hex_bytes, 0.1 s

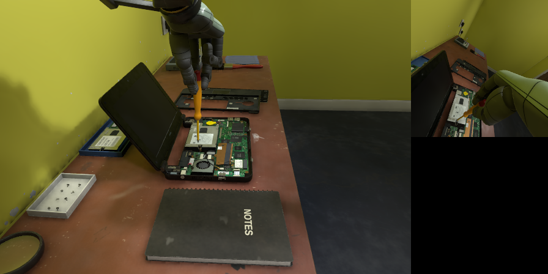R -26 191 566, 3 100 6, 38 -7 92, 4, tips 20 44 148, 31 66 150, 8 69 150, -14 52 67. Camera 359, -2 49 87, 100 4 0

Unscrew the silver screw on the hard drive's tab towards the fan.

8067FC7FC80B7E896BFFF800800800800800800800800800800800800
